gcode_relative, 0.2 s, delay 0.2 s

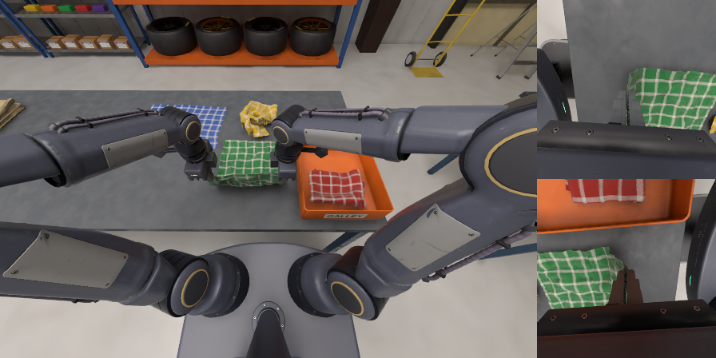R 357 -50 961, 6 0 -100, -100 0 -6, 2. L 357 192 961, 6 0 -100, 100 -1 6, 2. Base. Head 0 58. Camera 40 0 1452, 53 0 -85, 0 -100 0

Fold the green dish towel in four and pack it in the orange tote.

T1 G91 G1 X23.8 Y-0.5 Z7.7 A0.0 B0.5 C0.0 S0.0
T2 G91 G1 X24.1 Y-0.7 Z7.7 A0.0 B0.3 C0.2 S0.0
